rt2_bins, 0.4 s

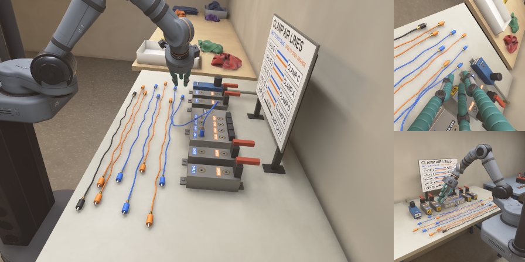R 556 206 947, 3 62 -78, -5 78 62, 28. Base. Camera 602 -795 1362, 3 84 -54, 100 2 10

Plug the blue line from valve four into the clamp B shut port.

0 128 156 80 144 139 126 199 128 128 128
